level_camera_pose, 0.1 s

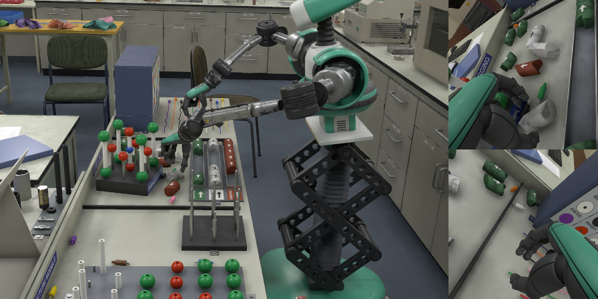R -98 673 2149, -1 100 0, -100 -1 -2, 28, tips 15 25 124, 24 68 126, 6 69 125, -9 41 66, -21 39 59. L -135 705 1704, -9 100 3, 63 8 -77, 51, tips 15 -14 124, 24 -79 126, 6 -79 126, -10 -40 66, -21 -40 59. Base. Camera 1562, 1 36 93, 100 -3 0
R476668787499600500400499498028t500500500i500500500m500500500r500500500l500500500 L466676676491600503563508423051t500500500i500500500m500500500r500500500l500500500 B500500500

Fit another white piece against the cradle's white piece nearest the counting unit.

Rl501500499 L465681676493600501563505423051t500499500
